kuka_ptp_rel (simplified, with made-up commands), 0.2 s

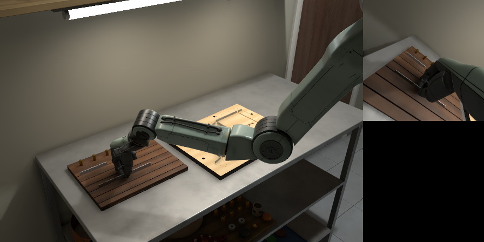R joints -40 23 72 -23 -66 40, 613 371 36, 0 0 -100, 100 7 0, 0, tips 19 46 148, 31 64 150, 8 64 149, -13 49 79. Torso joints 737. Camera -299 771 798, 71 -49 -50, -57 -82 -1

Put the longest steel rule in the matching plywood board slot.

PTP_REL {A1 -0.02, A2 0.00, A3 0.33, A4 0.04, A5 -0.30, A6 -0.11}
SET_thumb({thumb_x 0.0, thumb_y 2.0, thumb_z -0.4})
SET_index({index_x -0.3, index_y -1.1, index_z -0.4})
SET_ring({ring_x 0.0, ring_y 0.0, ring_z -2.0})
